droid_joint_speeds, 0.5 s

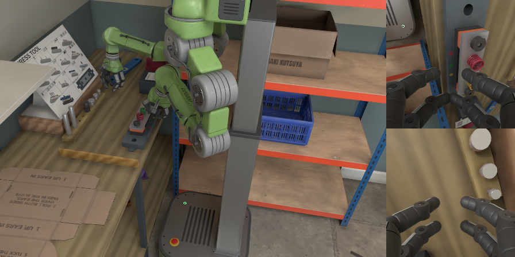R joints 7 -11 68 42 43 -116 51, 535 -238 91, 9 6 -99, 94 -32 6, 26, tips 18 -21 146, 18 21 146, -18 21 146, -18 -21 147. L joints -51 -64 52 121 151 96 16, 252 -10 151, 31 -37 -88, 94 -3 34, 26, tips 18 21 147, 18 -21 147, -18 -6 146, -18 5 146. Torso joints 768. Base. Camera -97 1131 985, 13 -78 -62, -98 -19 3

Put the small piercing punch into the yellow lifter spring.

[0.08, 0.59, -0.34, -0.47, -0.11, 0.35, 0.79, 0.80, 0.000, 0.000, 0.000, 0.000, 0.000, 0.000, 0.000, 0.000, 0.000, 0.000, 0.000, 0.000, -0.01, 0.00, 0.00, 0.00, 0.00, 0.00, 0.01, 0.79, 0.000, 0.000, 0.000, 0.000, 0.000, 0.000, 0.000, 0.000, 0.000, 0.000, 0.000, 0.000, 0.000, 0.000, 0.000, 0.000]
